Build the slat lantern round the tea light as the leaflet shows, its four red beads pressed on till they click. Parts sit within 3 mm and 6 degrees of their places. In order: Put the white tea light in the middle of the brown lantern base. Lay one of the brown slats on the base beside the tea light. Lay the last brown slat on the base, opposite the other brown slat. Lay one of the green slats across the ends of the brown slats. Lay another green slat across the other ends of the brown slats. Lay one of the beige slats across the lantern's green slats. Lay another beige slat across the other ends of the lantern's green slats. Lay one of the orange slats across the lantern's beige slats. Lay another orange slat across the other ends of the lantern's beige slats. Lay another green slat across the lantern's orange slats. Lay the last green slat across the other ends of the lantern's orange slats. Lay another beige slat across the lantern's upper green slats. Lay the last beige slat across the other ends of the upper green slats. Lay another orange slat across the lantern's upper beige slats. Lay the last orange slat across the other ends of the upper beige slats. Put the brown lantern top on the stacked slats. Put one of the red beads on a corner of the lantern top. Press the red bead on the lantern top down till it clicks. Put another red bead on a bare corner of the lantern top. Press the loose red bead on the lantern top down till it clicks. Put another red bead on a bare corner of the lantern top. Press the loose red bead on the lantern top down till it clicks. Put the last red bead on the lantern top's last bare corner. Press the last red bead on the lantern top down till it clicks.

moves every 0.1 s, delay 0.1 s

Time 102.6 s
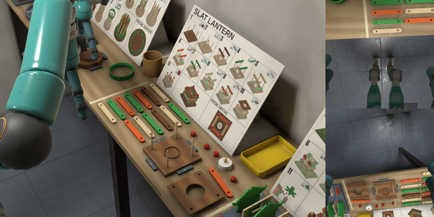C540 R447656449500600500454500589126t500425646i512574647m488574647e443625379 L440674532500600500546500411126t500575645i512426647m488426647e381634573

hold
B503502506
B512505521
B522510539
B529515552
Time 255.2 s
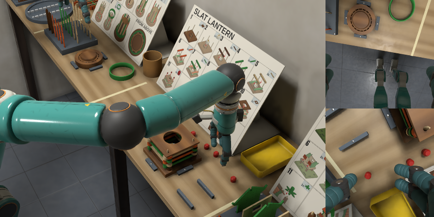C540 R539719464499600500475500597045t500463645i512525647m488525647e479655420 L424674581500600500565500424126t500575645i512426647m488426647e356636602

R519518489500475499500t500512500i500496500m500495500
R513512493500484499500t500512500
R506505497500492499500t500506498i500493498m500493498
Rt500502500i500499500m500499500
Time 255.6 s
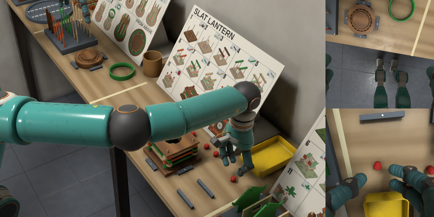C540 R546726460500600500445500584024t500478645i512519646m488519647e481658423 L424674581500600500565500424126t500575645i512426647m488426647e356636602

R500500499500500500500t500505499i500496499m500496499
Rt500512497i500492498m500492498
R500500500t500501500i500501500m500501500
R500501500t500498501i500504501m500504501
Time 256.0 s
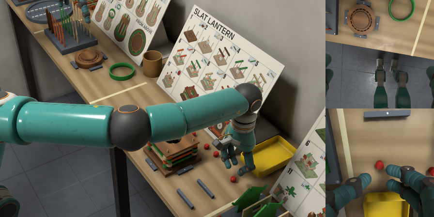C540 R546726459500600500445500584010t500485643i512513645m488513645e481659423 L424674581500600500565500424126t500575645i512426647m488426647e356636602

R500511498
R500520497
R500520498e501503500 Le499500500
R500514499
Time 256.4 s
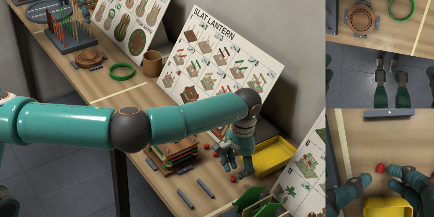C540 R546732458500600500445500584021t500480645i512519646m488519647e481660423 L424674581500600500565500424126t500575645i512426647m488426647e356636602

R500510500
R500510500
R500506500
R500502500
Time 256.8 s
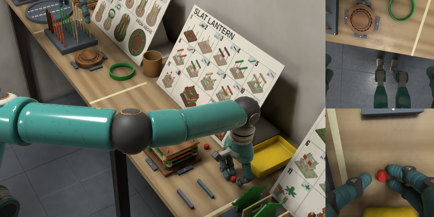C540 R546737458500600500445500584021t500480645i512519647m488519647e481662424 L424674581500600500565500424126t500575645i512426647m488426647e356636602

hold
hold
Rt500504500i500495500m500495500
hold
Rt500504500i500495500m500495500
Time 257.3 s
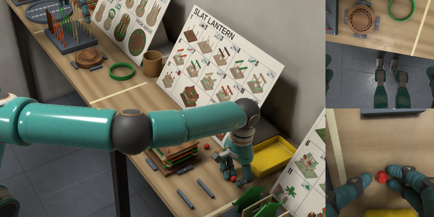C540 R546737458500600500445500584016t500483645i512516647m488516647e481662424 L424674581500600500565500424126t500575645i512426647m488426647e356636602

Rt500504500i500495500m500495500
Rt500504500i500495500m500495500
Rt500504500i500495500m500495500
Rt500502500i500495500m500495500
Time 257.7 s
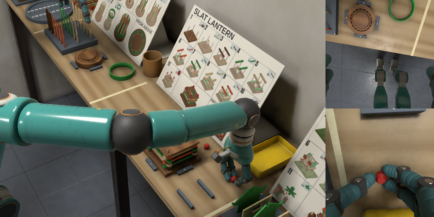C540 R546737458500600500445500584008t500486646i512511647m488511647e481662424 L424674581500600500565500424126t500575645i512426647m488426647e356636602

Ri500499499m500498499
Rt500504498i500497498m500496498
Rt500507497i500496498m500495497
hold
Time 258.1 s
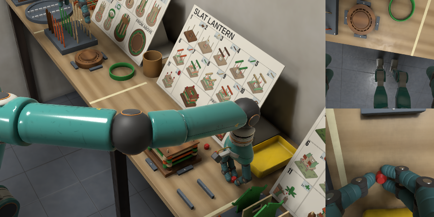C540 R546737458500600500445500584006t500487645i512510646m488510647e481662424 L424674581500600500565500424126t500575645i512426647m488426647e356636602

Rm500495498
hold
hold
R500497500
R499491501
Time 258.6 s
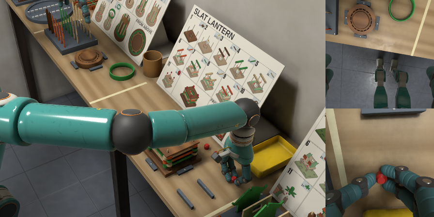C540 R546737458500600500445500584006t500487645i512510646m488510646e481661424 L424674581500600500565500424126t500575645i512426647m488426647e356636602

R497479502
R493468506
R480464518
R468465531
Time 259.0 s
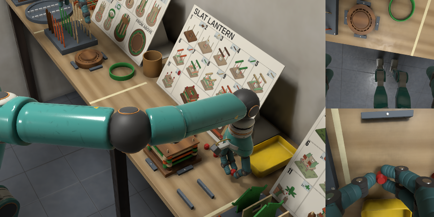C540 R544726461500600500445500584006t500487645i512510646m488510646e480656421 L424674581500600500565500424126t500575645i512426647m488426647e356636602

R462467536
R461470537e497484500
R465482533
R472494526
